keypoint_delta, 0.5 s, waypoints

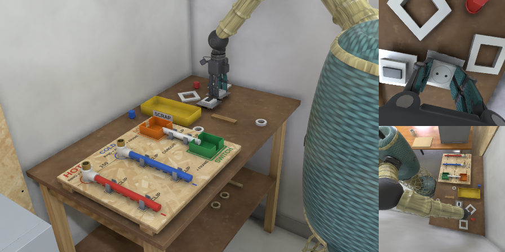R 108 698 1526, 0 100 1, 66 -1 76, 49. Base. Camera 739, -2 50 87, 100 3 0

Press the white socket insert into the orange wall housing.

R489430491508500505496500491 B500500500
